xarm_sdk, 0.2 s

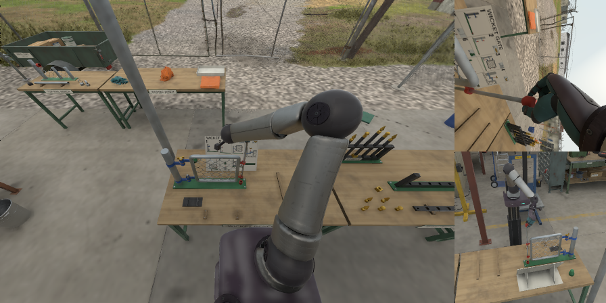R 595 47 1290, 16 -64 -75, 97 24 1, 11, tips 15 29 124, 15 64 125, 7 45 62, -10 43 56, -22 42 51. Base. Head 0 50. Camera 20 154 1867, 64 0 -77, 0 -100 0
arm.set_servo_cartesian([594.9, 47.5, 1290.2, 179.5, 41.1, 103.4])
arm.set_gripper_position(95)
arm.move_thumb(15.5, 28.8, 123.7)
arm.move_index(15.1, 64.2, 125.1)
arm.move_middle(6.7, 44.8, 62.3)
arm.move_ring(-10.4, 43.1, 56.0)
arm.move_little(-21.9, 42.1, 51.0)
base.move(0.0, 0.0, 0.0)
head.move(-0.1, 50.0)

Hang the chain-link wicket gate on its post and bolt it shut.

arm.set_servo_cartesian([595.1, 46.6, 1283.4, 180.1, 40.6, 103.8])
arm.set_gripper_position(0)
arm.move_thumb(18.4, 66.6, 105.0)
arm.move_index(23.3, 25.2, 104.1)
arm.move_middle(6.7, 44.9, 62.3)
arm.move_ring(-10.7, 42.7, 55.5)
arm.move_little(-21.5, 42.1, 51.0)
base.move(0.0, 0.2, 0.0)
head.move(0.0, 50.1)
